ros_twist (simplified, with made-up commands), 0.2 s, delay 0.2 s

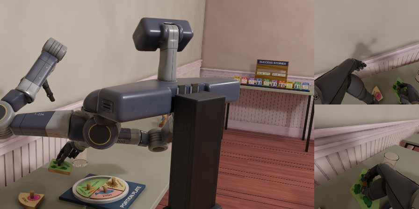R 583 97 115, 28 52 -81, 88 -47 0, 10, tips 15 32 124, 24 57 125, 6 57 125, -10 43 56, -22 42 51. L 495 231 434, 20 -26 -94, -80 -60 0, 96, tips 15 12 123, 21 -106 124, 4 -106 125, -13 -107 122, -28 -104 102. Base. Camera -729 762 716, 71 -67 -22, -68 -73 5

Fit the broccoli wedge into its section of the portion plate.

right_twist: {linear: {x: -0.066, y: -0.062, z: 0.000}, angular: {x: 0.01, y: 0.01, z: 0.75}}
right_gripper: {position: 0.000}
right_thumb: {thumb_x: 0.000, thumb_y: 0.000, thumb_z: 0.000}
right_index: {index_x: 0.000, index_y: 0.000, index_z: 0.000}
right_middle: {middle_x: 0.000, middle_y: 0.000, middle_z: 0.000}
right_ring: {ring_x: 0.000, ring_y: 0.000, ring_z: 0.000}
right_little: {little_x: 0.000, little_y: 0.000, little_z: 0.000}
left_twist: {linear: {x: 0.000, y: 0.000, z: 0.000}, angular: {x: 0.00, y: 0.00, z: 0.00}}
left_gripper: {position: 0.096}
left_thumb: {thumb_x: 0.000, thumb_y: 0.000, thumb_z: 0.000}
left_index: {index_x: 0.000, index_y: 0.000, index_z: 0.000}
left_middle: {middle_x: 0.000, middle_y: 0.000, middle_z: 0.000}
left_ring: {ring_x: 0.000, ring_y: 0.000, ring_z: 0.000}
left_little: {little_x: 0.000, little_y: 0.000, little_z: 0.000}
cmd_vel: {linear: {x: 0.000, y: 0.000}, angular: {z: 0.00}}
